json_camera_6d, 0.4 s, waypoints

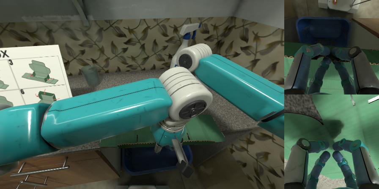R 118 23 469, -12 58 81, -93 22 -29, 13, tips 0 -15 120, 12 0 119, 0 12 118, -13 0 119. L 64 149 330, 0 70 71, -59 57 -57, 1, tips 0 10 121, 13 0 120, 0 -5 122, -6 0 122. Base. Head 0 45. Camera 383, 0 -71 -71
{"right": {"position": [0.118, 0.023, 0.469], "rotation": [0.349, 0.785, -0.512, -0.930, 0.223, -0.292], "gripper": 0.013, "thumb": [0.000, -0.015, 0.120], "index": [0.012, 0.000, 0.119], "middle": [0.000, 0.012, 0.118], "ring": [-0.013, 0.000, 0.119]}, "left": {"position": [0.064, 0.149, 0.330], "rotation": [0.806, 0.423, -0.415, -0.593, 0.572, -0.567], "gripper": 0.001, "thumb": [0.000, 0.010, 0.121], "index": [0.013, 0.000, 0.120], "middle": [0.000, -0.005, 0.122], "ring": [-0.006, 0.000, 0.122]}, "base": [0.000, 0.000, 0.000], "head": [0.001, 0.784]}

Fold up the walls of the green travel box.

{"right": {"position": [0.098, -0.023, 0.510], "rotation": [0.564, 0.756, -0.331, -0.805, 0.415, -0.424], "gripper": 0.030, "thumb": [0.000, -0.022, 0.123], "index": [0.022, 0.000, 0.123], "middle": [0.000, 0.022, 0.124], "ring": [-0.022, 0.000, 0.123]}, "left": {"position": [0.064, 0.149, 0.330], "rotation": [0.806, 0.420, -0.418, -0.592, 0.568, -0.571], "gripper": 0.000, "thumb": [0.000, -0.015, 0.102], "index": [-0.016, 0.000, 0.097], "middle": [0.000, 0.030, 0.084], "ring": [0.030, 0.000, 0.084]}, "base": [0.000, 0.000, 0.000], "head": [0.001, 0.784]}
